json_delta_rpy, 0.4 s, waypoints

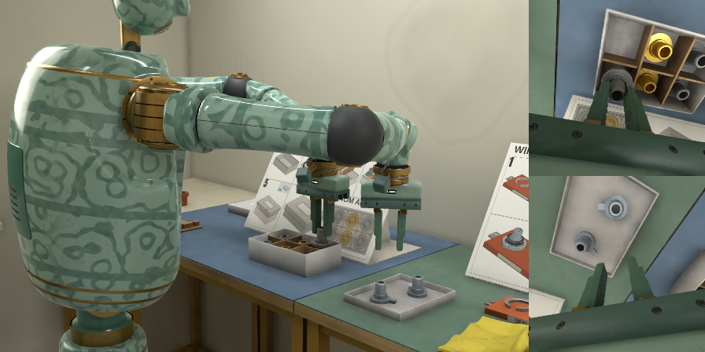R 496 -285 96, 0 0 -100, -82 57 0, 29. L 458 -94 81, 0 0 -100, -32 95 0, 20. Base. Camera -252 -1312 471, 42 89 -19, 90 -43 0

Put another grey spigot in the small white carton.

{"right": {"position": {"x": 0.0, "y": 0.4, "z": 0.0}}, "left": {"position": {"x": 0.3, "y": 0.0, "z": -40.0}, "rotation": {"roll": -0.1, "pitch": 0.0, "yaw": 0.0}, "grip": 0.11}, "base": {"forward": 0.1, "left": 0.3, "turn_left": 0.0}}
